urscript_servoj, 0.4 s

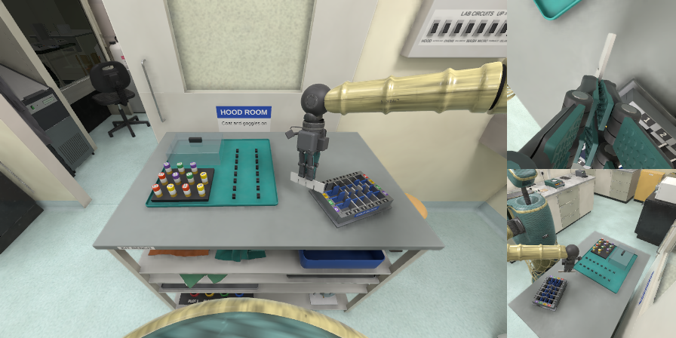R joints 121 32 62 108 125 83 8, 629 -73 117, -27 -5 -96, 79 -58 -19, 2. Torso joints 558. Head 11 42. Camera 133 15 554, 73 14 -66, 19 -98 0
servoj([2.1046, 0.5600, 1.0842, 1.8826, 2.1854, 1.4465, 0.1453])
rq_move(250)
set_torso([0.558])
set_head([0.1868, 0.7257])

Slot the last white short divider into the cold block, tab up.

servoj([2.2034, 0.7030, 1.0205, 2.0167, 2.0668, 1.3661, 0.3737])
rq_move(255)
set_head([0.1882, 0.7263])
